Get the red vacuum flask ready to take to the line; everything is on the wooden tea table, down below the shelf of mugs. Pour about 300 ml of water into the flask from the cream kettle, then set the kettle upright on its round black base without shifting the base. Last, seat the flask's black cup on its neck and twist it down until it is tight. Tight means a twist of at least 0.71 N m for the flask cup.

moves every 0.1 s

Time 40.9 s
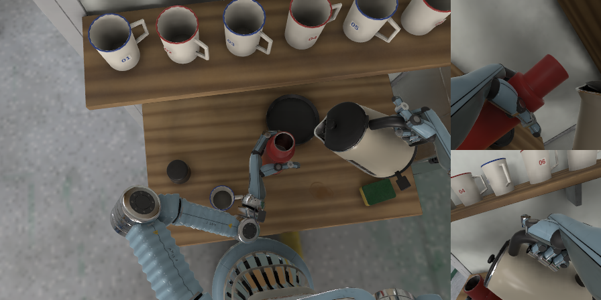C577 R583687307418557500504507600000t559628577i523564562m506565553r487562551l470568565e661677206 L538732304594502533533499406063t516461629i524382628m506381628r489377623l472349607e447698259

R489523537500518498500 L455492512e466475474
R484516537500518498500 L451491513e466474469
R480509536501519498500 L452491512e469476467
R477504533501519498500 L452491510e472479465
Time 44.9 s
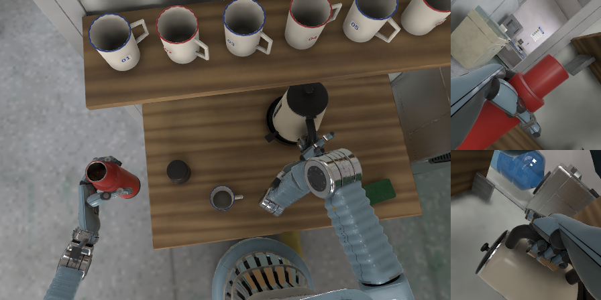C577 R557748324471496596596495529000t560636565i524564562m506565554r488563553l470568567e556688280 L428725284590502543543500410063t516461629i524382628m506381628r489377623l472349607e416673184

Rt506497502i500500498
Ri500500498 Lt500486501i500516497m500510497r500504499
Ri500500498
Ri500500498
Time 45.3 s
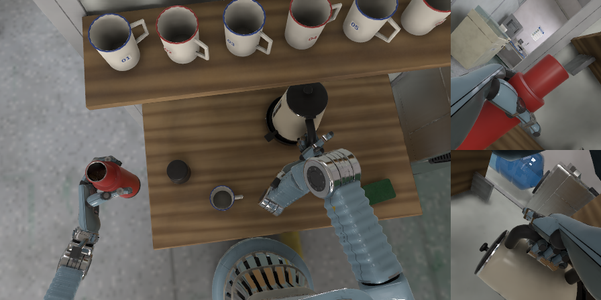C577 R557749325471494596596495529000t565634566i524564561m506565554r488563553l470568568e556689280 L428725284590502543543500410062t516460630i525382628m506381628r489377623l472349607e416673184

Rt510493503i499500506m499499506r500499506l500503505
Rm498499506r498499506l499502505
Rt517488504i497501506m497499506r498499506l500503505
Rt516487503i497501506m497500506r498500506l500503505
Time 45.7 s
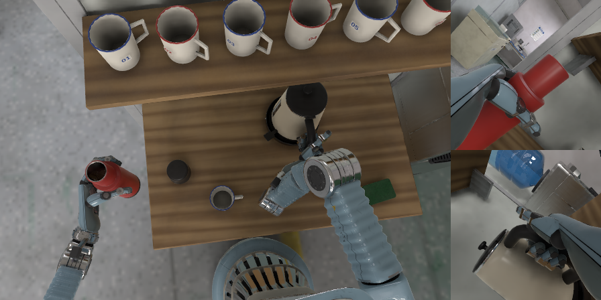C577 R557750325471497596596496529000t580624570i522564568m503563560r486562560l470570574e556689280 L428725284590502543543500410061t516460630i525382628m506381628r489377623l472349607e416673184

Rt516486502i497502506m498500507r499500506l500504505
R501499501t510490501i498502507m500500507r500500506l500504505
Ri501502507m502500507r501501506l499504505
Rt505494501i502502507m503501507r502501507l499505505
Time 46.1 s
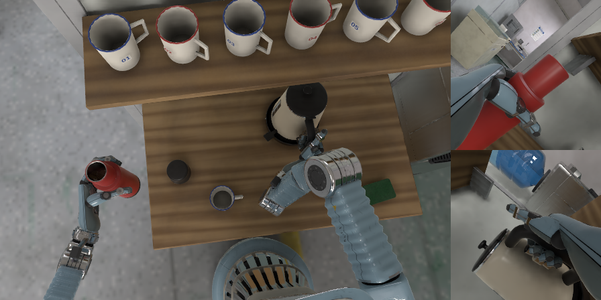C577 R557750325471499596596496529000t592612571i520566577m503563569r486562568l470575581e556688280 L428725284590502543543500410061t516460630i525382628m506381628r489377623l472349607e416673184

R501501500499500501500t505494501i502502507m502501507r502501507l499505505
Rt505494500i500503507m501502507r501502507l500504504
Rt505493500i500504507m500502507r501502507l500500503
Rt504494500i500504507m500502507r501503507l500499503
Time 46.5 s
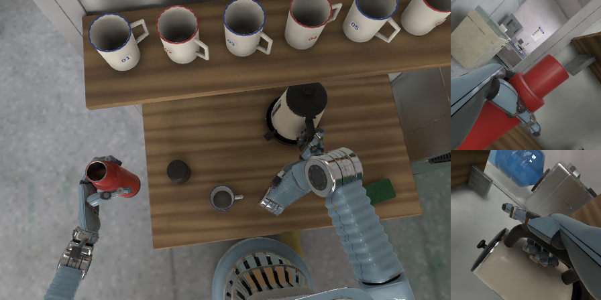C577 R557750325471500596596497529000t598604572i521570586m505565579r488564577l469579586e557688280 L428725284590502543543500410061t516460630i525382628m506381628r489377623l472349607e416673184

Rt505493500i500504507m500503507r501503507l500499503
Rt506491500i500503506m500503507r500503507l500499503
Rt506490500i500502505m500504507r500504507l501499503
R501499499t505491500i500501505m500504507r500504507l501500503
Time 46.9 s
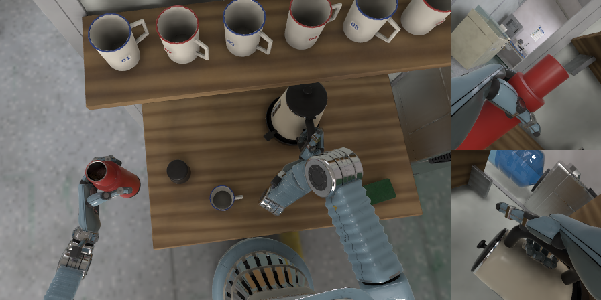C577 R557750325471500596596497529000t605594572i521573594m505569588r488568587l470578590e557688280 L428725284590502543543500410061t516460630i525382628m506381628r489377623l472349607e416673184

Rt505491499i500501504m500504507r500505507l500500503 Lt501487501l500501501
Rt504491499i500501504m500505507r500504506l500501503
Rt504491499i500501504m500504507r500503505l500501503
Ri500500504m500502506r500501505l500501503
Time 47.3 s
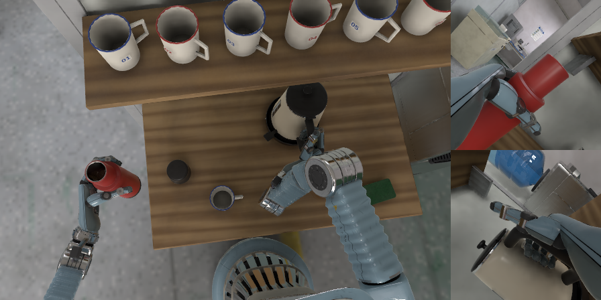C577 R557750325471500596596497529000t610584571i521574599m505574596r488573594l470579594e557688280 L428725284590502543543500410060t516458630i525382628m506382628r489377623l472349607e416673184

Rt501498500i500500504m500501505r500501504l500501503
R504499500t479532501i502529505m501532514r499525511l498511497
R511499501t455552497m501532511r499525510l498510494
R521496500m500531509
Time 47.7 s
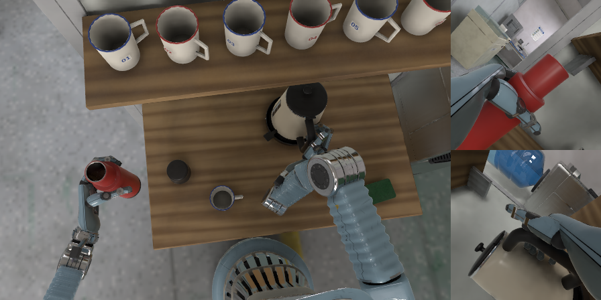C577 R560750325471500596596497529000t583621571i523600605m506603611r487595606l468588591e558687280 L428725284590502543543500410060t516458630i525382628m506382628r489377623l472349607e416673184

R532490497m499510502r500508501l500502498
R532477495m500502501r500503500
R523462494500500500500m500498500
R507455494498499498500m500498500
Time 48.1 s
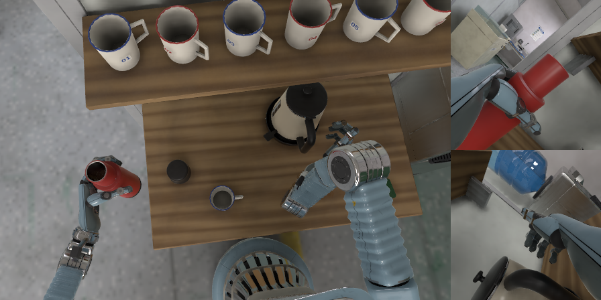C577 R571740324470500595595497530000t566633568i523603605m505608612r487600607l468589590e566676281 L429725284590502543543500410059t516458630i525382628m506382628r489377623l472349607e416673184

R490457495493497495500
R479463494490495492500
R473471493489494490500
R471477492488493489500
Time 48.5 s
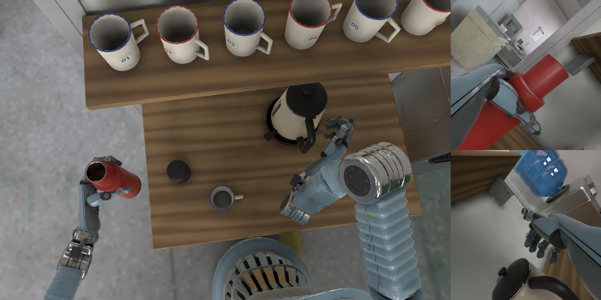C577 R561723320464520591592490539000t566633568i523603605m505607612r487600607l468589590e565656275 L428725284590501543543500410059t516458630i525382628m506382628r489377623l472349607e416673184

R471481491489491489500
R471484490490490489500
R471488490491490489500
R471491490491489489500e490479481
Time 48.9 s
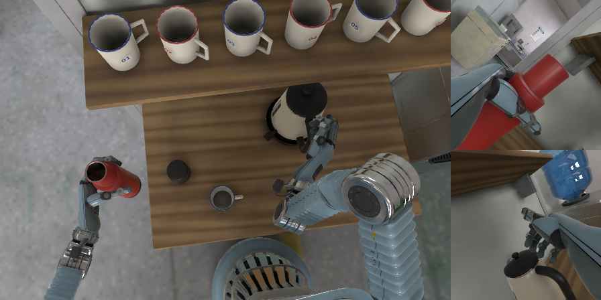C577 R550718316457538582584483552000t566633568i523603605m505607612r487600607l468589590e562644266 L428725284590501543543500410059t516458630i525382628m506382628r489377623l472349607e416673184

R471494491492488489500
R471496491493488489500 Lt499489500l501502501
R470498491493488489500
R470501492493488488500
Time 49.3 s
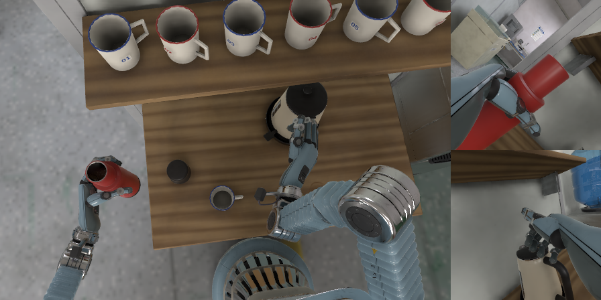C577 R534718311452557566567476570000t566633568i523603605m505607612r487600607l468589590e558637259 L428725284590502543543500410061t515460630i525382628m506381628r489377623l473351608e416672184

R469503492493488488500
R469504492494488489500 Li499515497l499498499
R468506493494487489500e489496489
R467509493495487489500
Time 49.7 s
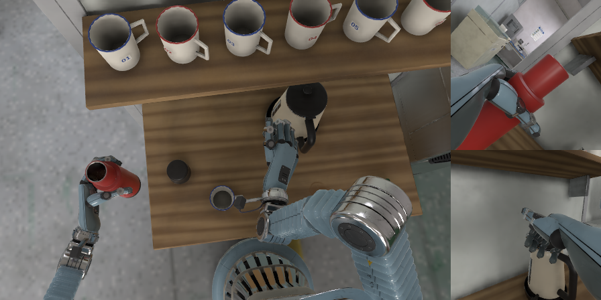C577 R519721308453572551548473583000t566633568i523603605m505607612r487600607l468589590e553635255 L428725284590502543543500410062t515460630i525382628m506381628r489377623l472349607e416672184

R467509493495487489500
R467511493495487489500
R467512492496486489500 Lt501486501l501502501
R466513492496486489500
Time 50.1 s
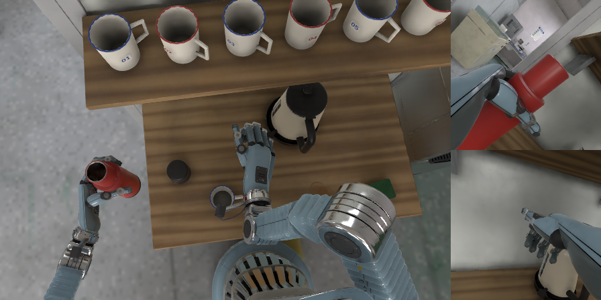C577 R506726304457582538528472592000t566633568i523603605m505607612r487600607l468589590e548636252 L428725284590502543543500410061t515460630i525382628m506381628r489377623l472349607e416672184

R466514493496487489500e496510507
R466516493496487489500e499514513
R467517494496486489500e501516516
R467517493496486489500e502519518
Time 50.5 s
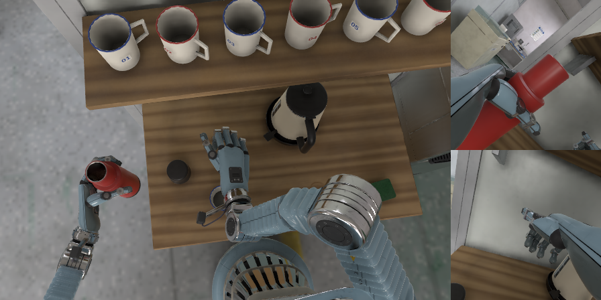C577 R489735300468592523501476597000t566633568i523603605m505607612r487600607l468589590e546642256 L428725284590502543543500410059t516458630i525382628m506382628r489377623l473350608e416673184

R467517493496486489500e497517512
R468518494497486490500e493516508
R469518494497486490500e495518510
R470518494496486490500e494516507
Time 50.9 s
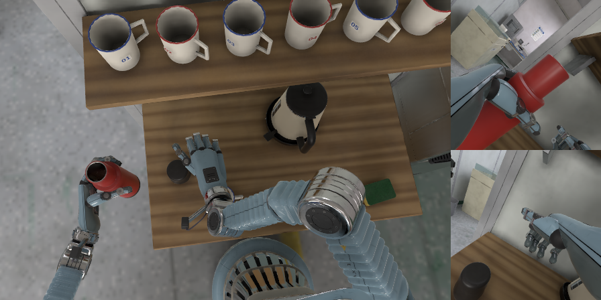C577 R475744297481597512476483596000t566633568i523603605m505607612r487600607l468589590e543650261 L428725284590502543543500410059t516458630i525382628m506382628r489377623l473350608e416672184

R472518495496487490500e495518508
R473517495496487490500e495519508
R474516496495486490500e495517506
R477513496495487492500e498516507
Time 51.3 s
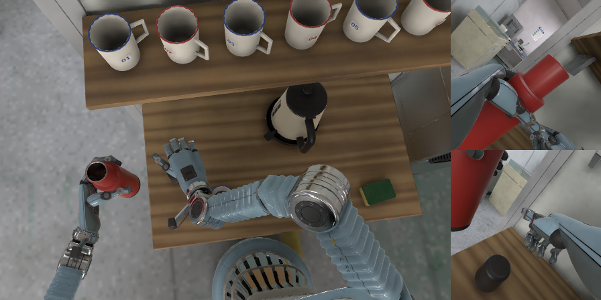C577 R463751295495600502455496589000t566633568i523603605m505607612r487600607l468589590e540657263 L428725284590502543543500410059t516458630i525382628m506382628r489377623l473350608e416673184

R483509497496490495500e499515507
R491505499498494497500e500510505
R497501500e501505503
Re501501501
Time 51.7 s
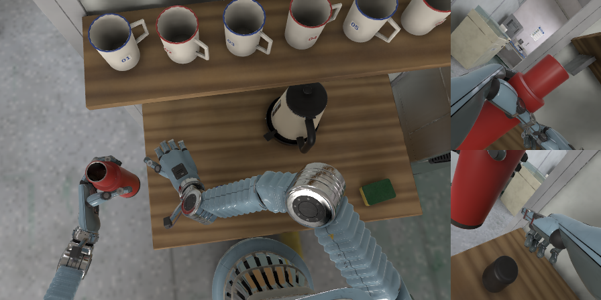C577 R459753294500600499448500585000t566633568i523603605m505607612r487600607l468589590e540662265 L428725284590502543543500410059t516458630i525382628m506382628r489377623l473350608e416672184

hold
hold
hold
R501500499i500500501
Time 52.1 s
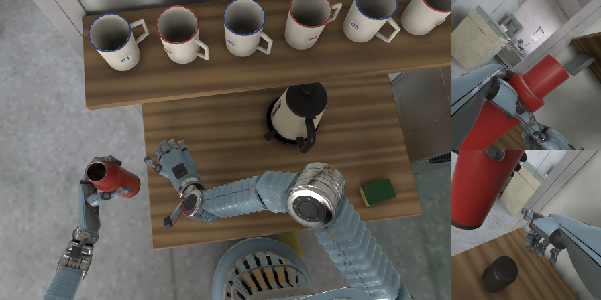C577 R459753294499600500448500586000t566633568i523603605m505607612r487600607l468589590e540662265 L428725284590502543543500410059t516458630i525382628m506382628r489377623l473350608e416673184

Rt508492507i500505506m500502502r500501501
Rt514465531i500520518m500512508r500507506l501502504
Rt496433552i501534520m501527512r500523514l502518519
Rt456410551i501540513m501537513r501537514l504545522
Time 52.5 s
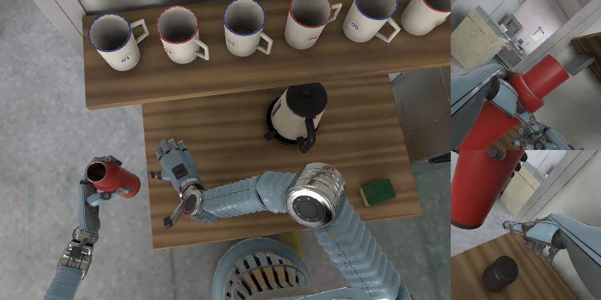C577 R459754294499600500448500586005t579601598i523624624m505621621r487609615l469594599e540662265 L428725284590502543543500410059t516458630i525382628m506382628r489377623l473350608e416673184

R501499500t441425529m501531505r501541510l503554509
Rt455454507i501513500r501531501l502542494
Rt483479497i501507499m500510499
Rt492493498r500507498
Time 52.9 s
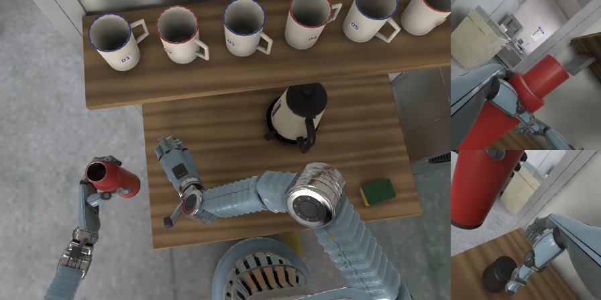C577 R459753294499600500448500586108t521523627i525653627m506654627r488654622l472653605e540662265 L428725284590502543543500410059t516458630i525382628m506382628r489377623l473350608e416673184

Rt495497499i500503500l501504497
Rr500502500
Rt499499499 Lt502489500
hold
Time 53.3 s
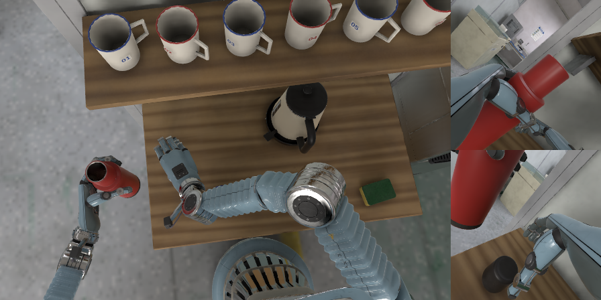C577 R459753294499600500448500586108t516522626i525655627m506655627r488656622l472655604e540662265 L428725284590502543543500410060t516459630i525382628m506382628r489377623l473350608e416673184

hold
R501509499t500504500i500495500m500495500r500495500l500498502
R501520499500499500500t500505500
R501531498i500496500m500495500r500495500
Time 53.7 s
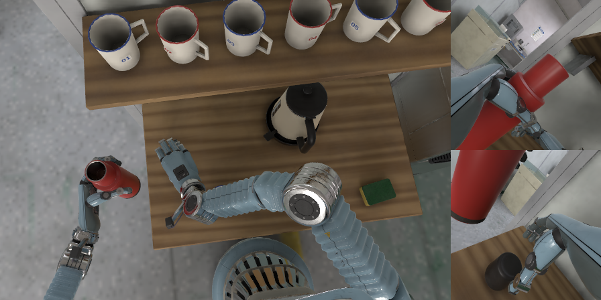C577 R459759294500600500448500585107t516527626i525650627m506651627r488652622l472653605e539665266 L428725284590502543543500410062t517460629i525382628m506381628r489377623l473350608e416673184

R501536498500499500500t500504501i500497501
R501532498t500501500i500499500m500499500
R501524499500499500500
R501517500
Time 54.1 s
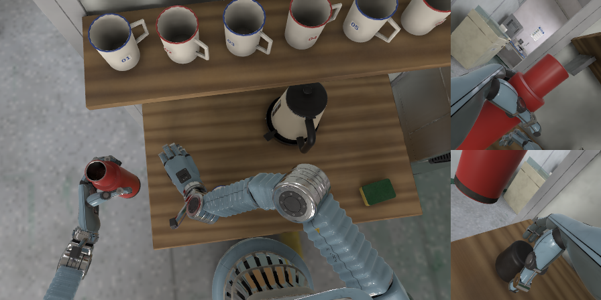C577 R460772294500600499447501585104t517529627i525649628m506650627r488650622l472653605e537676268 L428725284590502543543500410062t517460629i525382628m506381628r489377623l473350608e416673184

R501511499
R501505499e501507502
Re501505502
hold
